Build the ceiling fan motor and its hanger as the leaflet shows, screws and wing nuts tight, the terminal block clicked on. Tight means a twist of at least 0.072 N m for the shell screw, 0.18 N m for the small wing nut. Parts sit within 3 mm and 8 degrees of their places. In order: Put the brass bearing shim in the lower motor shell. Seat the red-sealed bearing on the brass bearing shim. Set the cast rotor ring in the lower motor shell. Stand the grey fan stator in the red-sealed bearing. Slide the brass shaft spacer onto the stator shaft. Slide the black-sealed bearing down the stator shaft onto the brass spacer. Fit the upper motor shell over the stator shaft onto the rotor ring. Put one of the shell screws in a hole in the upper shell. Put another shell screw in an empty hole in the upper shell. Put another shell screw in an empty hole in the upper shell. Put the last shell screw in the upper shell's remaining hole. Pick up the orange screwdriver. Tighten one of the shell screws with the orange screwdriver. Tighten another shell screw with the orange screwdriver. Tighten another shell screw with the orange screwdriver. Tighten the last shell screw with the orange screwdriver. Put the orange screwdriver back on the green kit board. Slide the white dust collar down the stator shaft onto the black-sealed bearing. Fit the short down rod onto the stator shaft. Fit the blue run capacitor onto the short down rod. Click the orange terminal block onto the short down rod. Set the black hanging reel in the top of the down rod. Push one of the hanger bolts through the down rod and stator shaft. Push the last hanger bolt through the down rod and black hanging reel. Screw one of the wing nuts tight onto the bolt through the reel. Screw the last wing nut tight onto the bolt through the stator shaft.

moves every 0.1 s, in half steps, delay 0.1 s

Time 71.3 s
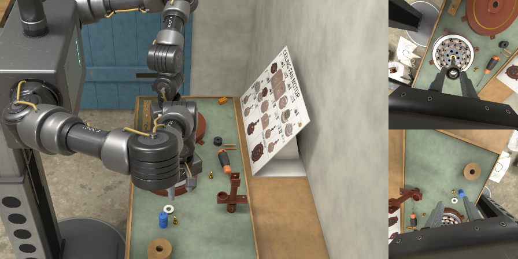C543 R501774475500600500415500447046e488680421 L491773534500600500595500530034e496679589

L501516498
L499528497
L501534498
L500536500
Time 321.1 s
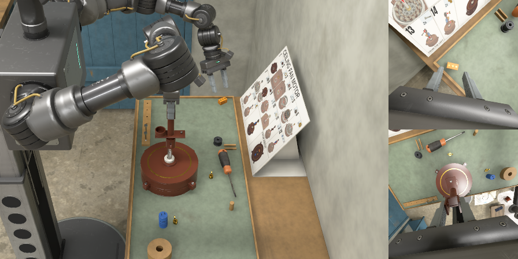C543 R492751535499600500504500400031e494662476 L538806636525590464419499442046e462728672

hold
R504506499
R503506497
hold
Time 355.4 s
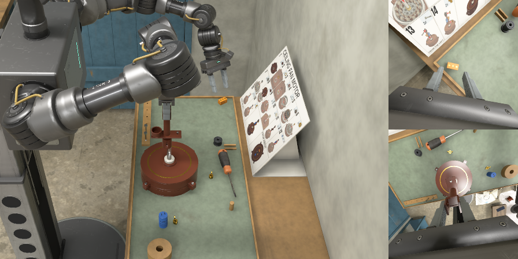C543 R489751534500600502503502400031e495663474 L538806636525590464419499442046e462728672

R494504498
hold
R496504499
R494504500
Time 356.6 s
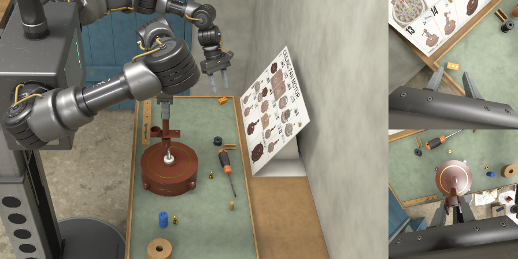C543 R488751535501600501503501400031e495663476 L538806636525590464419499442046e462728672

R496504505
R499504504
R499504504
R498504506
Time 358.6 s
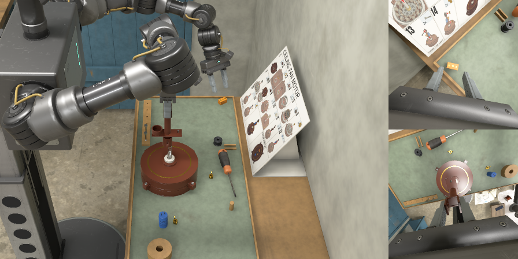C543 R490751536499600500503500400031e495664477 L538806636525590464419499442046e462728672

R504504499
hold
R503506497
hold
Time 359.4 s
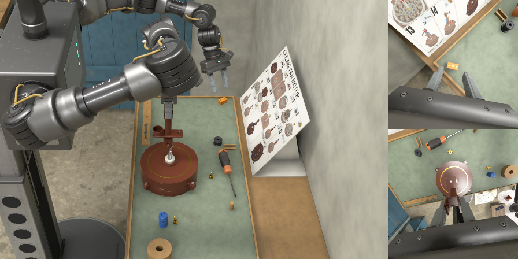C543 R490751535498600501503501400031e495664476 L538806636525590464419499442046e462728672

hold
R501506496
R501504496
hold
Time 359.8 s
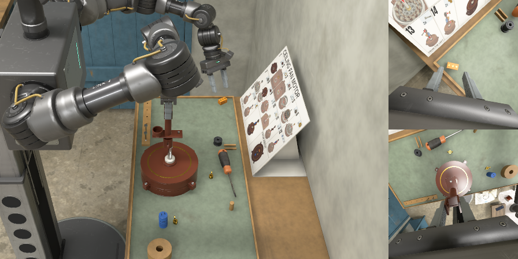C543 R490751534498600501503501400031e496664475 L538806636525590464419499442046e462728672

R501504498
R499506496
hold
R501504496
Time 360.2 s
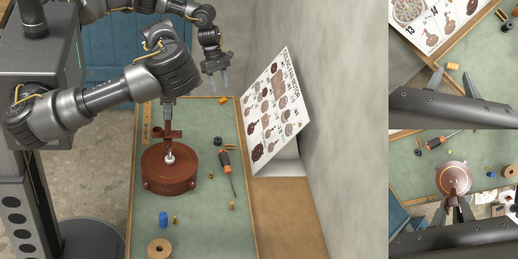C543 R490751534499600502503502400031e496664474 L538806636525590464419499442046e462728672

R499504496
hold
R499504496
R497504497
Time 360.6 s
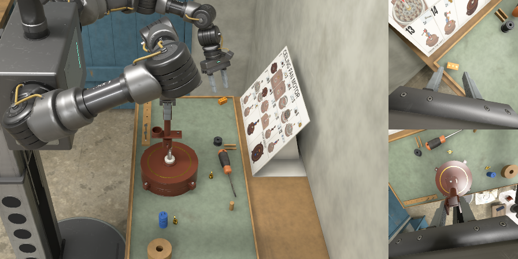C543 R489751534499600502503502400031e496664474 L538806636525590464419499442046e462728672

R497504497
R497506497
hold
R497504497
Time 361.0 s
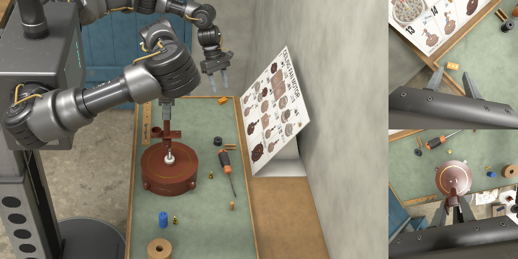C543 R489751534499600502503502400031e496664474 L538806636525590464419499442046e462728672

hold
R497504497
hold
hold
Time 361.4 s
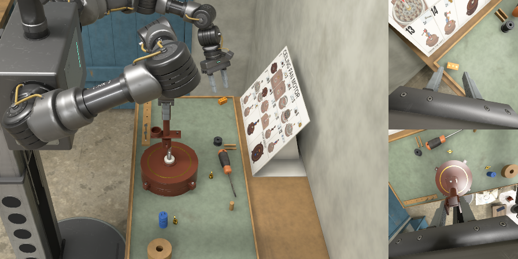C543 R488751534500600502503502400031e495664474 L538806636525590464419499442046e462728672

hold
L500500500500504500500
R499502496e494488506 L500500500500508500500
R501498496e489480507 L499500497500514500500
R505496497e489480507 L499498497500518500500
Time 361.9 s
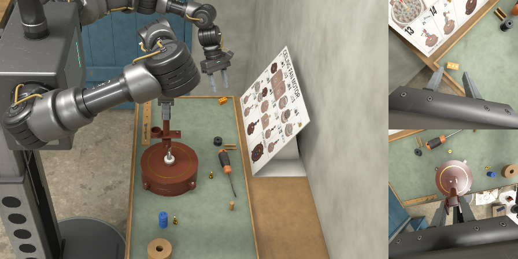C543 R488751534499600502503502400031e494662474 L538806636524590463417499445046e464727671

R509496499497500501500 L499498497500522500500
R511496499 L499498497500522500500
R509498499498500499500 L496500499500516500500
R507498498 L498500499500510500500
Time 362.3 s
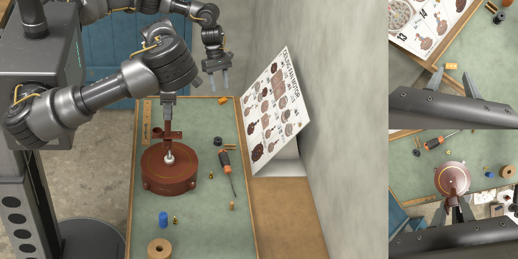C543 R490750533498600500503500400031e494660475 L538806635518590459409499458046e467726669

L498500499
L499500497500502500500
L500500500
hold
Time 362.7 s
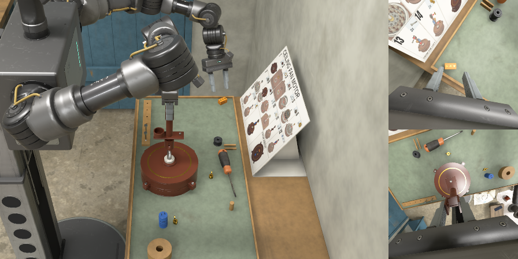C543 R491750533499600499503499400031e494660475 L538806635516590459408499461046e467726668

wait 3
R497498501
hold
R499498502502500501500
R499498502
R499500502
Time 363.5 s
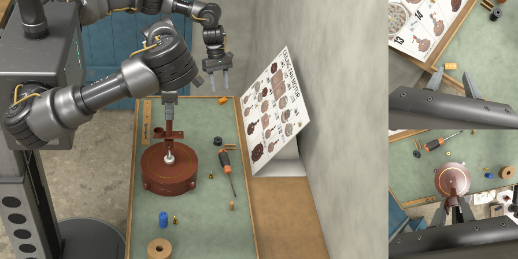C543 R491750534499600500503500400031e494660475 L538806635517590459408499461046e467726668

R499504502
R500508500
R500508500
R498510499
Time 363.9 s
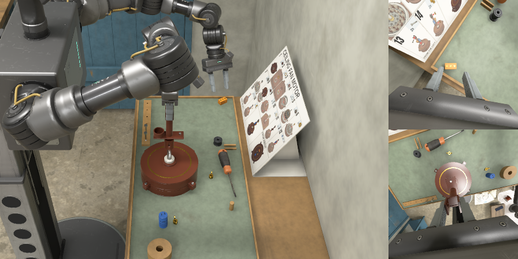C543 R491751534499600500503500400031e494662476 L538806635517590459408499461046e467726668

R498510499
R498510499
R500510500
R500510500
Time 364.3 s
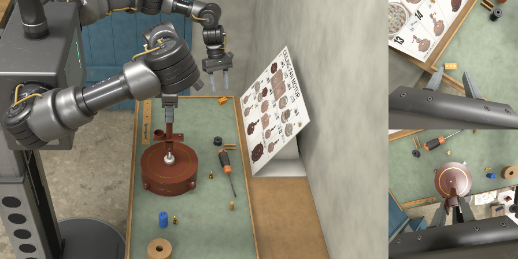C543 R491754534499600500503500400031e495663476 L538806635516590459408499461046e467726668

R498510499
R498510499
R499510497
R500508500
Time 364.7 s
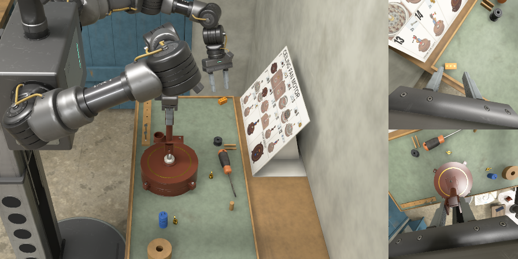C543 R491756534499600500503500400031e496665476 L538806635516590459408499461046e467726668

R500498500
hold
hold
hold
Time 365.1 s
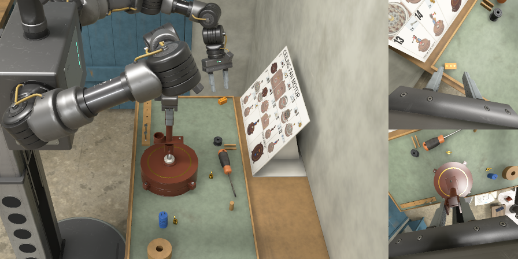C543 R491756534499600500503500400031e496665476 L538806635516590459408499461046e467726668

R498498499
hold
hold
R500500500
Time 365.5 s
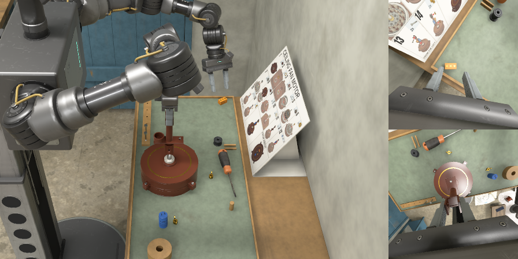C543 R491756534499600500503500400031e496665476 L538806635516590459408499461046e467726668

R500502500
R498506499
R499510497503500499500
R500498500500500500500
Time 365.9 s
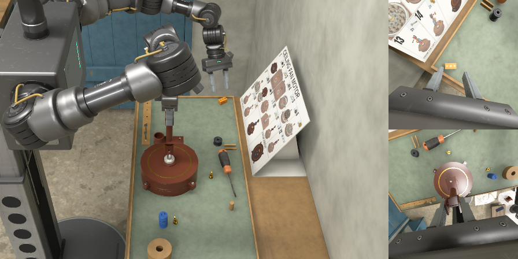C543 R491757534499600501503501400031e496665476 L537806635517590459408499461046e467726668

hold
hold
R498498499
hold
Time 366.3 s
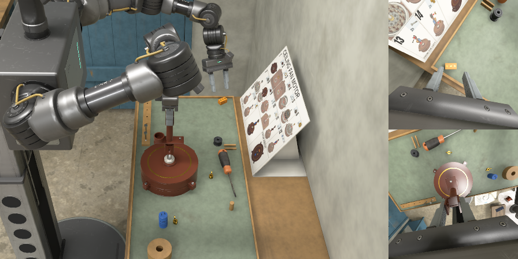C543 R491756534499600500503500400031e496665476 L538806635516590459408499461046e467726668

hold
hold
hold
hold
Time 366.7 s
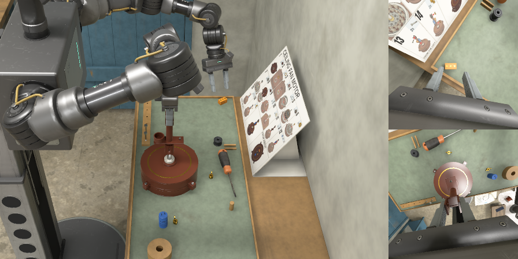C543 R491756534499600500503500400031e496665476 L538806635516590459408499461046e467726668

R500498500503500499500
R501498498
hold
R501502498
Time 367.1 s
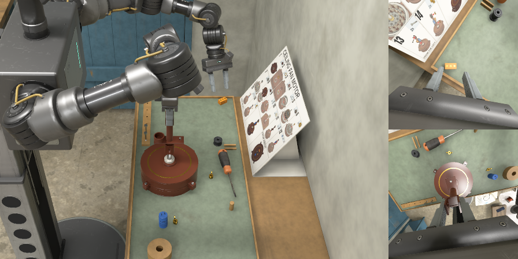C543 R491756534499600501503501400031e496665476 L538806635517590459408499461046e467726668

R500504500
R500508500
R500512500
R500508500
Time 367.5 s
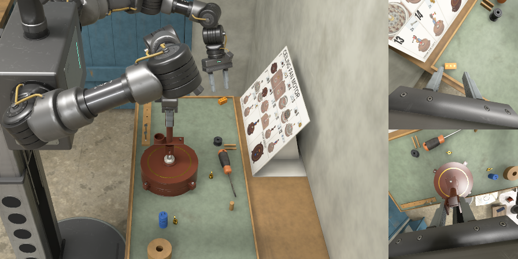C543 R491758534499600501503501400031e497666476 L538806635517590459408499461046e467726668

R500506500
R500506500
R500506500
R500506500
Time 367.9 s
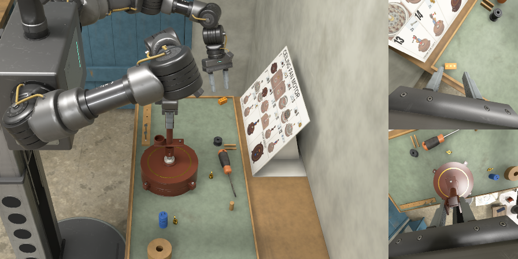C543 R491760534499600501503501400031e497668476 L538806635517590459408499461046e467726668

R500504500
R500502500
hold
hold
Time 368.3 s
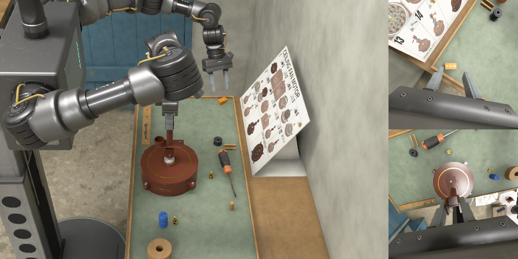C543 R491761534499600501503501400031e497668476 L538806635517590459408499461046e467726668

R500500500500500500513
hold
hold
hold
hold
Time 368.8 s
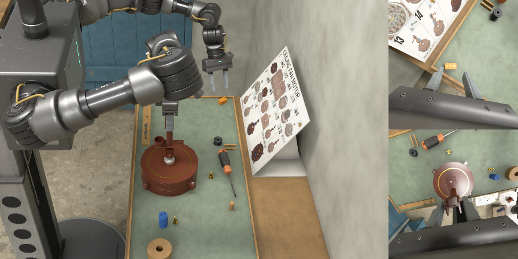C543 R491761534499600501503501400044e497668476 L538806635517590459408499461046e467726668

R499494497 L499496502500494500500
R499484497 L499490504500484500500
R499470497 L499490504500476500500
R499456496501504498500 L501494503501470498500
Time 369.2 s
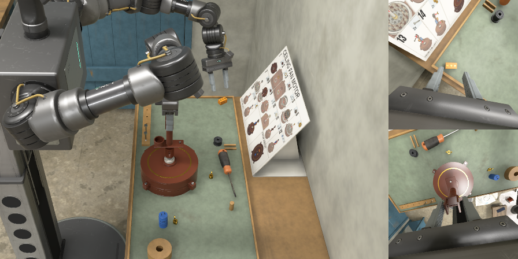C543 R491758533499600501503501400044e496666475 L538805636519590460411499454046e465726670

R497452482501512498500 L504502501501474498500
R497456463500522500500 L503508497500486500500
R499478445499530502500 L504508495
R500504429499536502500
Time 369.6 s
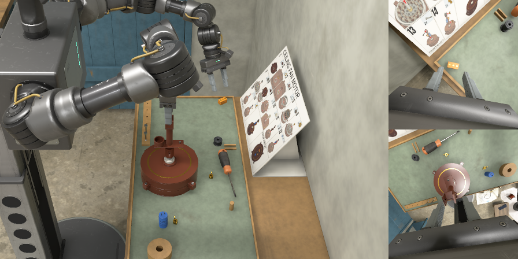C543 R491749528500600501492501400044e494661467 L538806636525590464419500442046e462728672

R498528422500540500500e502516429 L501500498
R495544418500542500500e504526430
R493560416500544500500
R495572410498550499500
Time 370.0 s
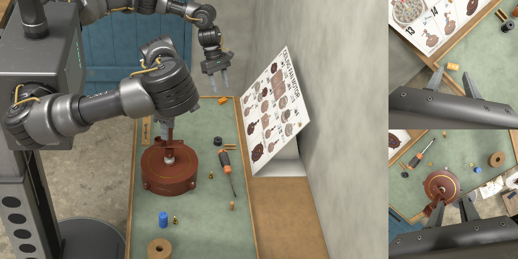C543 R490756512500600502463502407044e495667451 L538806636525590464419500442046e462728672

R496582408498554499500
R495590410498554499500
R495596418500554500500
R496600427500554500500e494582441
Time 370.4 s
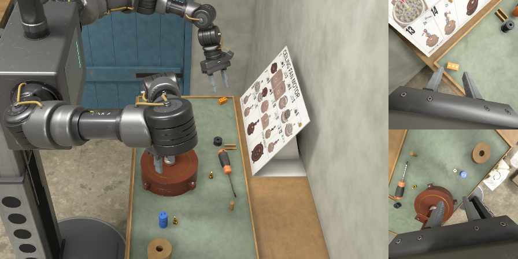C543 R489774493501600501430501429044e496683436 L538806636525590464419500442046e462728672

R496600442498550499500e496576455
R499594458498542499500
R500574475498528499500
R499546489500514500500
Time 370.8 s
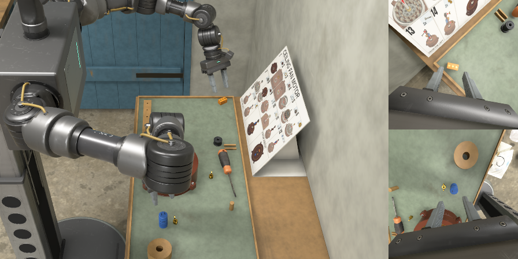C543 R488795481500600500410500457044e495699428 L538806636525590464419500442046e462728672

R499522497
hold
hold
hold
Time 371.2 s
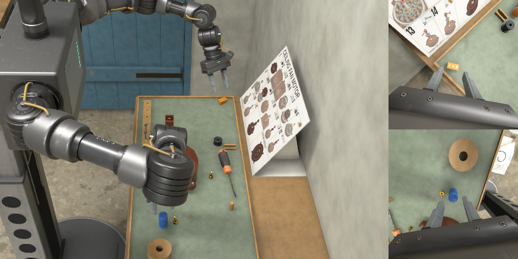C543 R488799481500600500408500460044e494701428 L538806636525590464419500442046e462728672

hold
hold
hold
R501498503
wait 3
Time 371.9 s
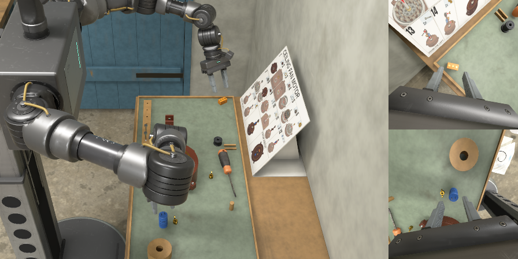C543 R488799481500600500408500460044e494701428 L538806636525590464419500442046e462728672

R500508500500500500495
R499516502
R499530502
R499540502
R499542502
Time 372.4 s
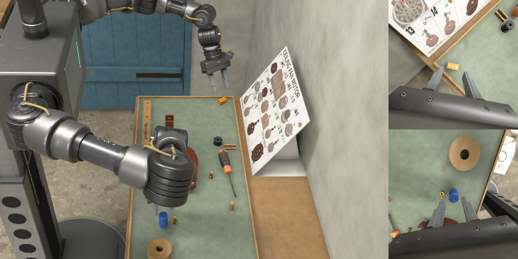C543 R488804481500600500408500460039e495706429 L538806636525590464419500442046e462728672

R500536500
R500522500
R498512499
hold
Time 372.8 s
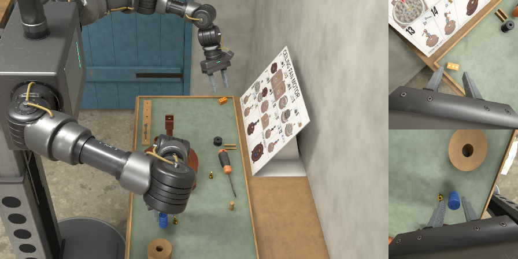C543 R488810482500600500408500460039e495711429 L538806636525590464419500442046e462728672

hold
hold
R500500500500502500495
hold
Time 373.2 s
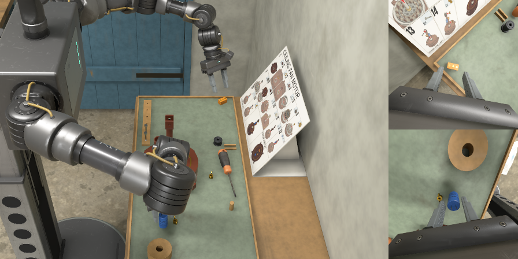C543 R488810481500600500408500460039e495711429 L538806636525590464419500442046e462728672

hold
R500500500500498500495
hold
R500500500500500500495
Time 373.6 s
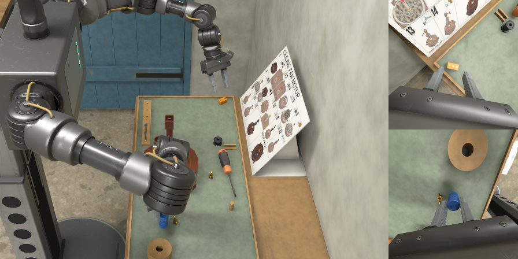C543 R488811481500600500408500460029e495711429 L538806636525590464419500442046e462728672

hold
R500500500500500500495
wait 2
R500496500
R500490500
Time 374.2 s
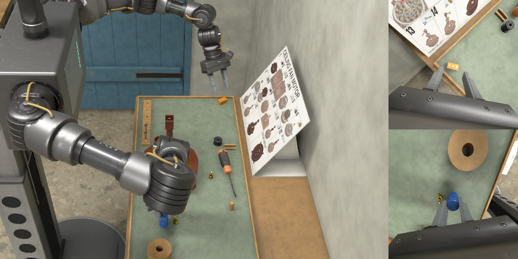C543 R488810482500600500408500460026e495711429 L538806636525590464419500442046e462728672

R499478502500498500500
R497460503500492500500
R493438515500482500500e510446516
R490414530500466500500e513424531
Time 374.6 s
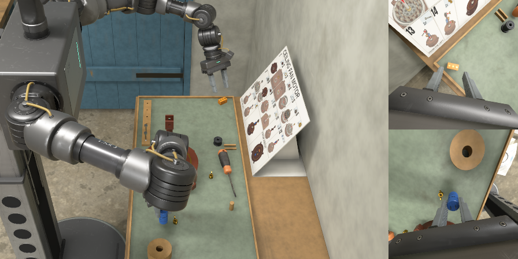C543 R488802483501600500411501454026e496704430 L538806636525590464419500442046e462728672

R484402549500454500500e516416549
R477400566500448500500
R474404580497444501500
R474406588497442501500
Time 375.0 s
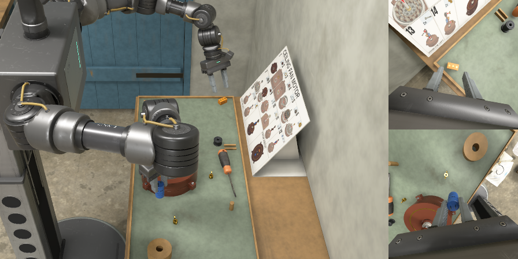C543 R484781496501600500434501425026e499686444 L538806636525590464419500442046e462728672

R474412594499442502500
R472422598502442501500e493426594
R479434603502444501500
R489450606500444500500
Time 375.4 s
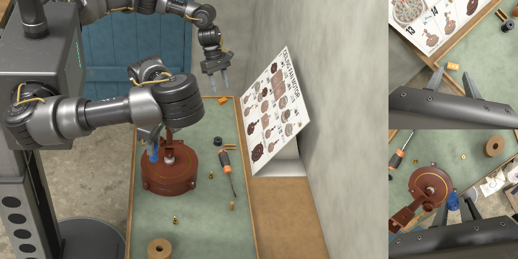C543 R479764517501600500471500404026e498670465 L538806636525590464419500442046e462728672

R502474597500448500500
R516504574502460501500
R521520545502474501500
R518520516502488501500
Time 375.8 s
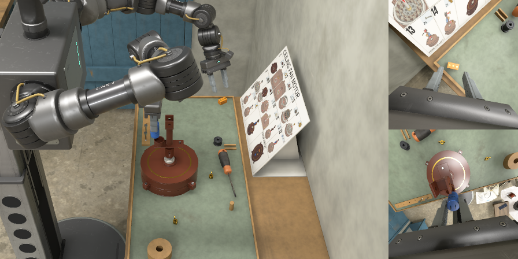C543 R481763533500600500501500400026e498670479 L538806636525590464419500442046e462728672

R510514503
hold
R500500500
hold
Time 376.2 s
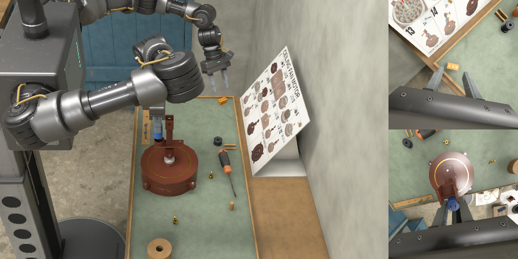C543 R482765534500600501503501400026e498672479 L538806636525590464419500442046e462728672

hold
hold
R501500498
hold
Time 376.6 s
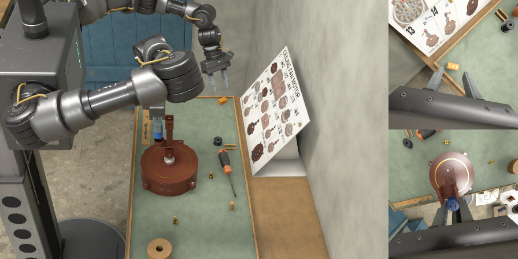C543 R482765534500600501503501400026e498672479 L538806636525590464419500442046e462728672

hold
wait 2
R501502498
R501506498
R503508499
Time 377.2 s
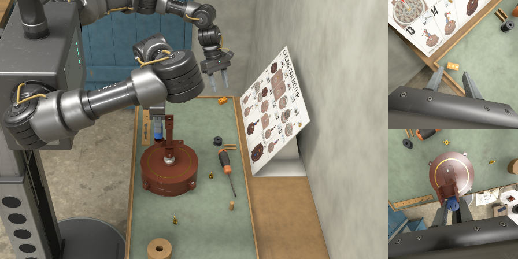C543 R482765534500600501502501400026e499672479 L538806636525590464419500442046e462728672

R503510499
R501510498
R500510500
R500510500
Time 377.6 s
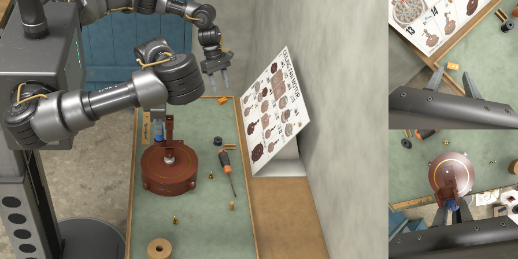C543 R483767533500600501502501400026e499674479 L538806636525590464419500442046e462728672

R500510500
R500510500
R498512499
R498512499
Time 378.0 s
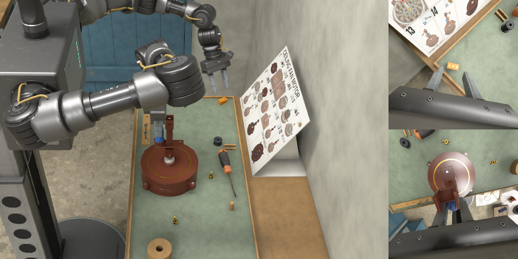C543 R483770533500600501502501400026e500676480 L538806636525590464419500442046e462728672

R500510500
R500508500
R501506498
R499504497
